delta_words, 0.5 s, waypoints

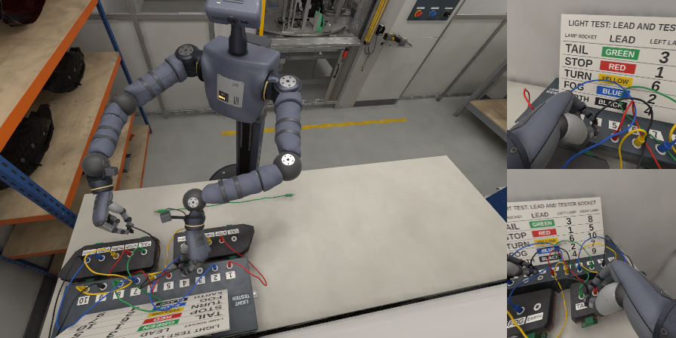R -368 726 293, 57 80 -20, -34 0 -94, 2, tips 14 35 124, 16 58 126, 7 45 64, -10 43 56, -22 42 52. L -176 771 183, -46 80 -38, -64 0 77, 1, tips 14 -37 124, 16 -60 126, 7 -45 63, -10 -43 56, -22 -42 51. Base. Camera 908, 5 79 61, 100 -6 0

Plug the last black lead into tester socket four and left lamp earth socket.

R up 1 close 2t501508497i501491497m500500500r500500499l501499500 L right 1 down 5 close 1t501491497i501509497m500500500r500500500l500500500 B500500500
